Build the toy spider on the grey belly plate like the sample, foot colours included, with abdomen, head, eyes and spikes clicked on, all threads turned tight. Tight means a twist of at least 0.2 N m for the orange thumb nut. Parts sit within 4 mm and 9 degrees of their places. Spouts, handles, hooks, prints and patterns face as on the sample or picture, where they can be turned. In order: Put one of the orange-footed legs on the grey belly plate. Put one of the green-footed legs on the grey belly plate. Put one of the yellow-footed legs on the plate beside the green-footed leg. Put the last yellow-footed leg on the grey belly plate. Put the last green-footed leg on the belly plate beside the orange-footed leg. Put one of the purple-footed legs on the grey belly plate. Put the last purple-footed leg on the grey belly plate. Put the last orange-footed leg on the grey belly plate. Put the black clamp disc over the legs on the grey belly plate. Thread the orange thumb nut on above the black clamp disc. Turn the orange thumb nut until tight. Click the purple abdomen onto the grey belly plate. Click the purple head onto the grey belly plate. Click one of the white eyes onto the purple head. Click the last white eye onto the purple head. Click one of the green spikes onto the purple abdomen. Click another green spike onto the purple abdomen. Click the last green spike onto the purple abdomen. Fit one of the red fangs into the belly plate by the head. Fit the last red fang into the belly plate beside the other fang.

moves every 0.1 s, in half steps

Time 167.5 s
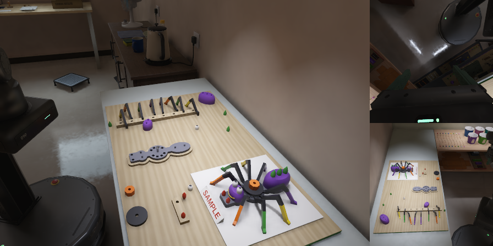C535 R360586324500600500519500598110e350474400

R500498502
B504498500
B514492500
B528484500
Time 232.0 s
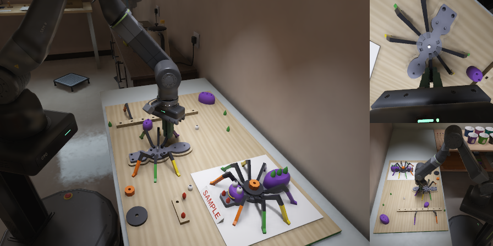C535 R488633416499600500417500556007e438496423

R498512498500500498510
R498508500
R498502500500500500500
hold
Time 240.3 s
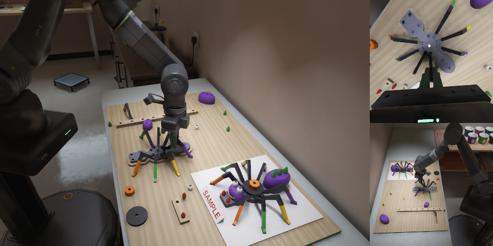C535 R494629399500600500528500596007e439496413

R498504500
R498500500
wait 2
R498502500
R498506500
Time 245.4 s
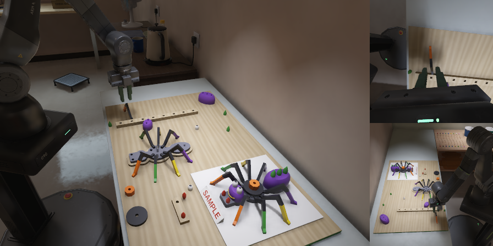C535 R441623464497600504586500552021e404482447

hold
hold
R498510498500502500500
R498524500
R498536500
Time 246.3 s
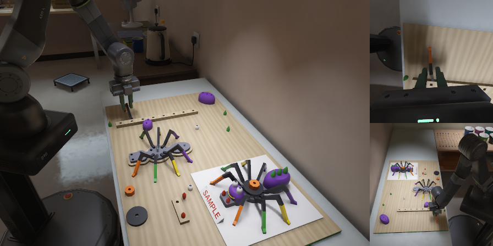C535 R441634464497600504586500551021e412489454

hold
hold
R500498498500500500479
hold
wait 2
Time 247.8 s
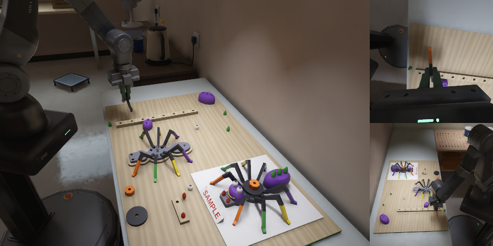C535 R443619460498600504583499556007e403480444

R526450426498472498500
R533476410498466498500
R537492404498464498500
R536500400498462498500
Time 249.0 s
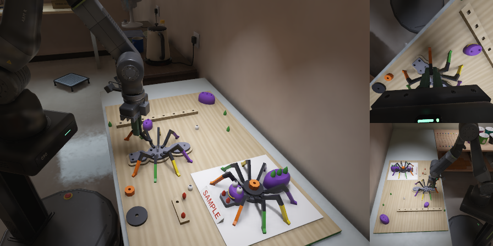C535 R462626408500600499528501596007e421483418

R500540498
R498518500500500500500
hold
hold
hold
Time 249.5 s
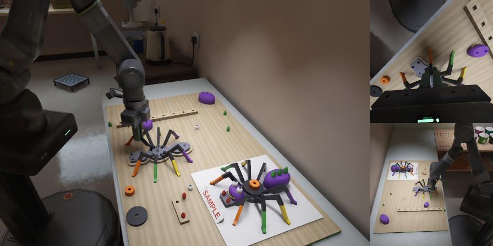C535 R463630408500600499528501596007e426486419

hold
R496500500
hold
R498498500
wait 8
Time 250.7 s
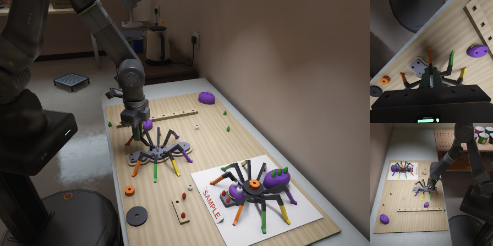C535 R462630408500600499528501596007e426486419

R498504500502500504500
R496508502502500506500
R498510500
R498510500
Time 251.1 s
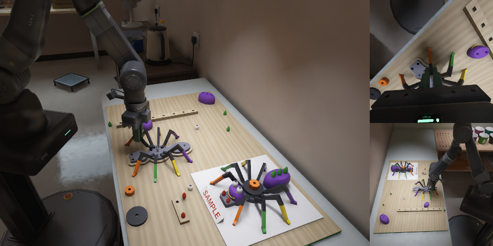C535 R462631408497600500528501596007e428488419

R498510500
R498508500
R498504498
hold
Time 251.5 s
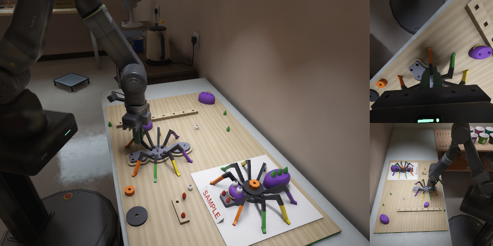C535 R462633408497600500528501596007e430489419

hold
hold
R498504500
R498508500500500500510
hold
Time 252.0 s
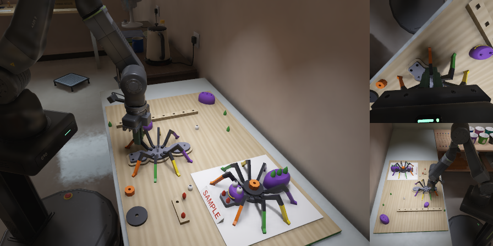C535 R462634408498600500528501596007e431490419

hold
hold
hold
hold
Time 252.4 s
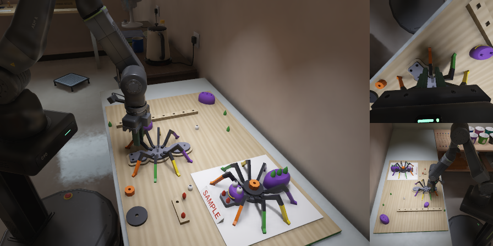C535 R462634408497600500528501596017e431490420

hold
hold
R498482500
R498464500
R498452500
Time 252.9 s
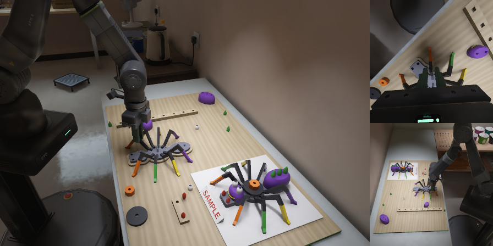C535 R462629408497600500528501596017e427487419

R498452498500498500500
R499470486500492500500
R502490472500486500500
R505498454502476500500
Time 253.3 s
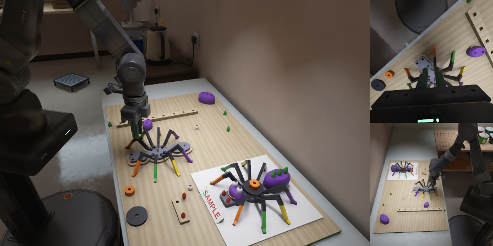C535 R463624404497600500520500598017e422484416

R507500440502466500540
R506500432500462498540
R506500432500462498540
R506498434500462500540
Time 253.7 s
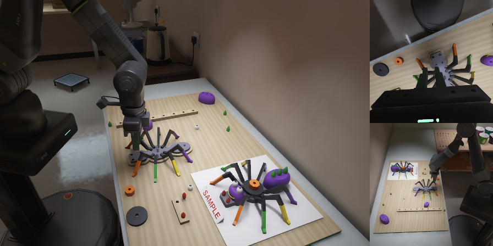C535 R464624389498600501491499600026e424485408

R508498431500462500540
R506500432500462498534
R506500434500462498500
R506498434500462498500
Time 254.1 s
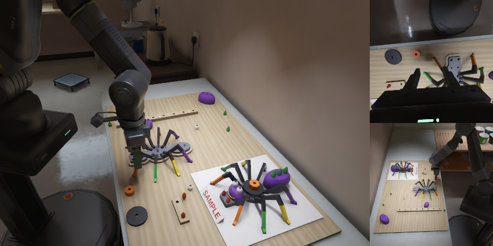C535 R467624374498600501463499593057e426486399

R508498433498462498500
R506498434498462498500
R506500434500462500500
R506508432500462500500
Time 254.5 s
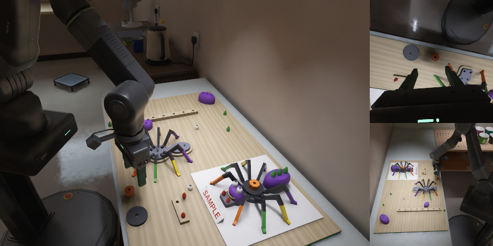C535 R468624359499600501437499578070e427488391

R506518434500462498500
R506540434500462498500
R506558436498464498500
R507554448498470498500
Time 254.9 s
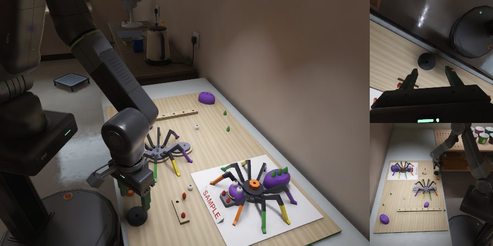C535 R470635344500600500418500557070e433496380

R504536466498478498500
R499518484
R500504496500498500500
hold
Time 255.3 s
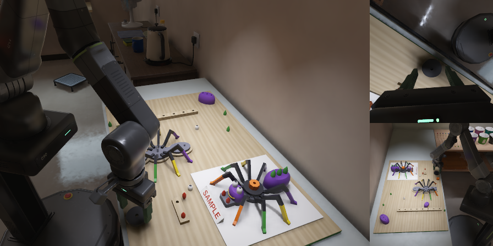C535 R471638341500600500414500551070e436501375

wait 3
R498498502
R498498504
hold
hold
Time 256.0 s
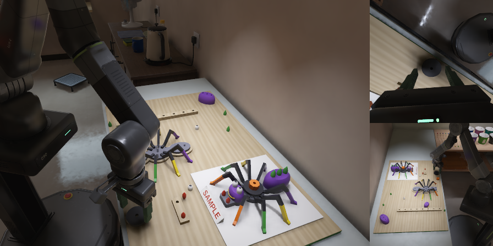C535 R471638341500600500414500551070e436501376

hold
R500508504
R500518506
R500524506
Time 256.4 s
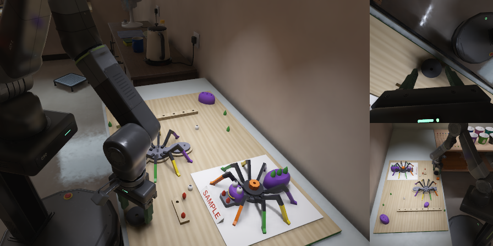C535 R471641342500600500414500552070e437502375

R498522504
R498512502
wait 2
R498498500500500500460
R498498500500500500460
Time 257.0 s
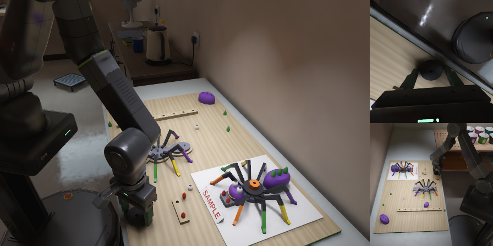C535 R471643342500600500414500551070e439504375

R498498502500500500460
hold
R500498502498500500460
R500500500498500500490
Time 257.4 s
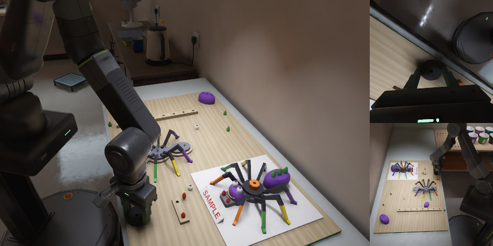C535 R471643342500600500414500551056e439504375

R498500502500500500490
R498500500500500500490
hold
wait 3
R498482502
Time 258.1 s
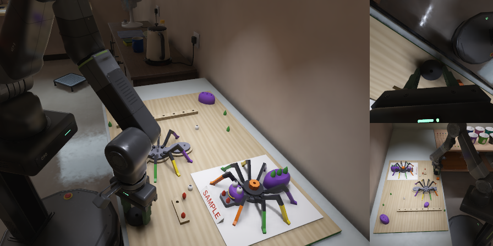C535 R471643342500600500414500551056e439504375

R498460508500496500500
R501432526500490498500
R505414548500482500500
R508426570500472500500
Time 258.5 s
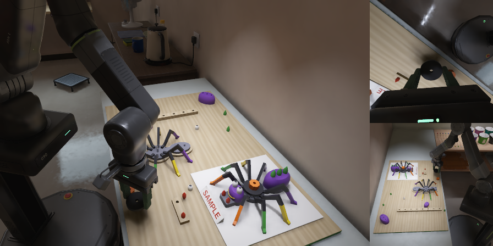C535 R472630347500600500411500545056e432495382

R511452586500464500500
R511478594500462500500
R511492594500462500500
R509498594502462500500
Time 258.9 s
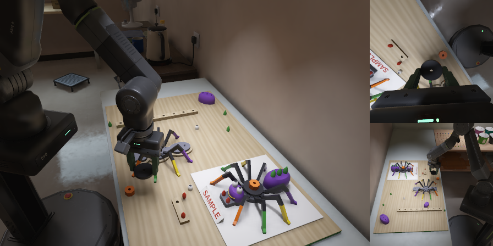C535 R474624367500600499402500518056e429489395

R509498594502462500500
R511500592500462500500
R511500592500464500500
R509500592502464500500
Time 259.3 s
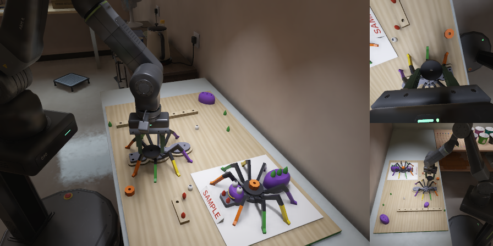C535 R477624388500600499401500489056e429488407

R509500586502464500500
R508512568500472500500
R505528546500482500500
R501534522502490500500
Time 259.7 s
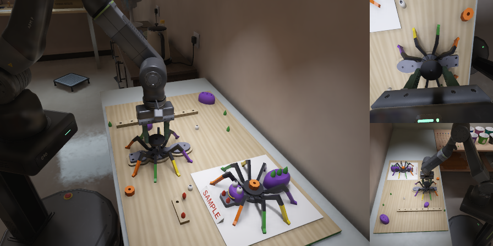C535 R479627403500600499405499467056e431490415

R500530506
R498516500
hold
hold
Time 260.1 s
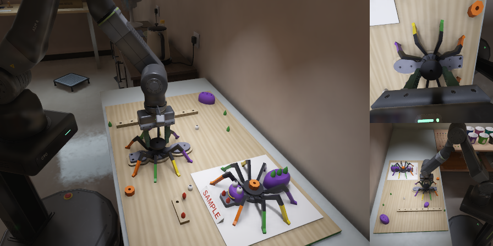C535 R479631404500600500406500466056e434492416

hold
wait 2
R498500498
R498500496
hold
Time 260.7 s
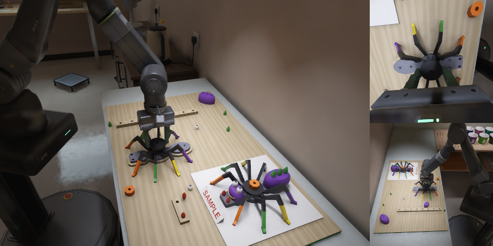C535 R479631403500600500406500466056e434492416

hold
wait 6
R498502500
R498506500
R498508500
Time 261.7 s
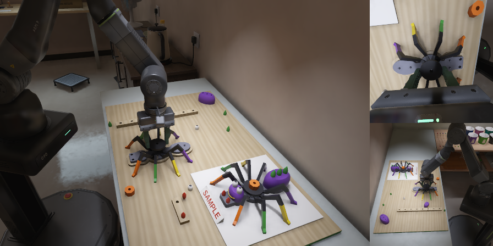C535 R479632404500600500406500466056e435493416

R498510500
R498508500
R498506500
hold
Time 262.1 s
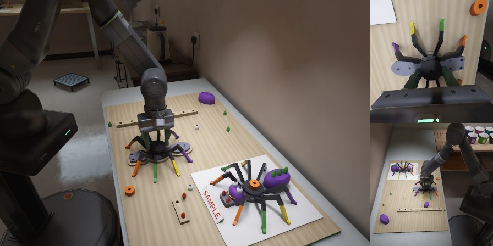C535 R479634404500600500406500466056e437494416

hold
hold
R500506500
R500512500
R498514500
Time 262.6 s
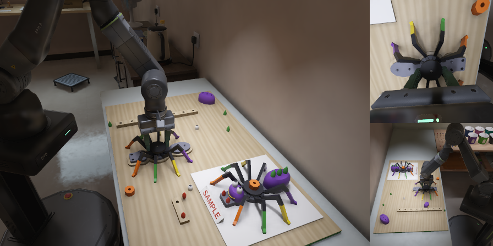C535 R479636404500600500406500466056e438495416

R496512498500500500510
R498508498500500500508
hold
hold
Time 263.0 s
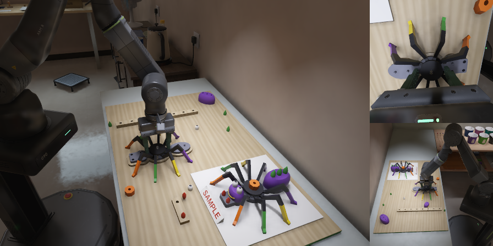C535 R479638403500600500406500466064e439497416

R498498500
hold
hold
R498482500
R496462498
